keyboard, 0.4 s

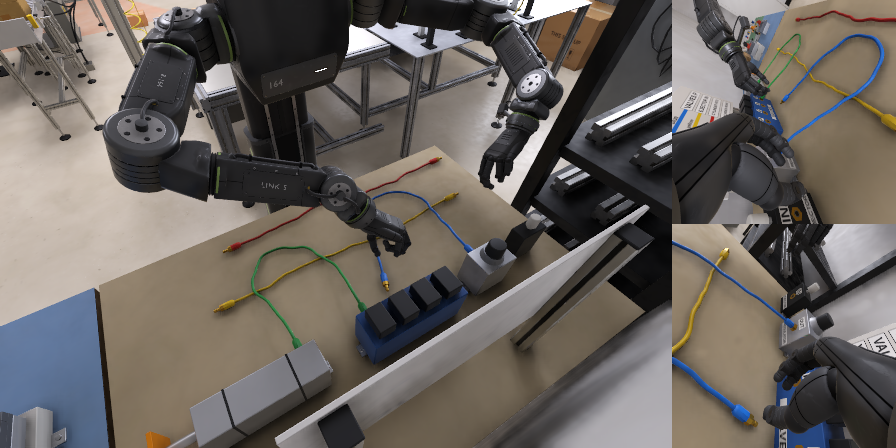R 86 572 404, 5 98 -20, 100 -4 7, 25, tips 13 20 105, 20 58 105, 5 58 105, -9 33 56, -18 33 50. L 346 533 566, 13 94 -31, 86 4 51, 26, tips 12 -20 104, 20 -58 105, 5 -58 105, -8 -34 55, -18 -33 50. Base. Camera 1505, -3 77 64, 100 4 0

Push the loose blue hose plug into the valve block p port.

R> d3 f1 s2 L> d3 f2 s2 x1
